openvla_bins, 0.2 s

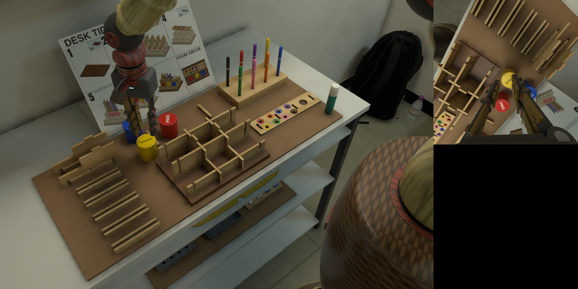R -186 -45 980, 1 67 74, -97 -18 18, 30. Base. Camera 1604, -1 -68 -74

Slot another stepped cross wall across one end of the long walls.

92 136 125 129 159 162 58 128 128 128
